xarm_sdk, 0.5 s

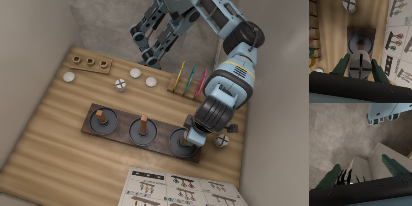R 255 -338 399, 0 0 -100, 0 100 0, 110. L 243 760 186, 1 0 -100, 74 67 1, 56. Base. Camera 464 832 834, -21 -32 -92, -91 41 7
right.set_servo_cartesian([255.2, -337.6, 399.3, -180.0, 0.0, 179.9])
right.set_gripper_position(850)
left.set_servo_cartesian([242.6, 759.6, 185.9, 179.7, 0.5, 132.3])
left.set_gripper_position(435)
base.move(0.0, 0.0, 0.0)

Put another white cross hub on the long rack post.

left.set_servo_cartesian([240.6, 760.4, 210.6, 179.7, 0.5, 132.8])
left.set_gripper_position(526)
base.move(0.0, 0.1, 0.0)
